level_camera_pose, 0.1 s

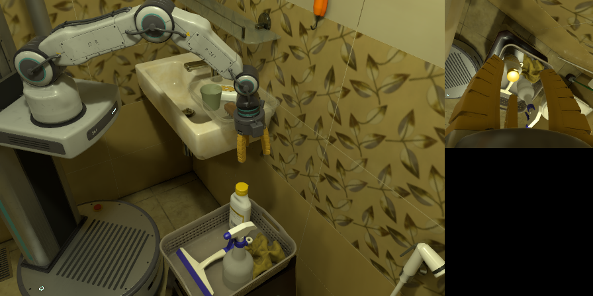R 101 684 824, 13 99 -1, 97 -13 -19, 67. Camera 1507, 1 63 78, 100 -2 0
R525671456513599499597487481067

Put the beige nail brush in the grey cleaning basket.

R524658458514599499599485492066
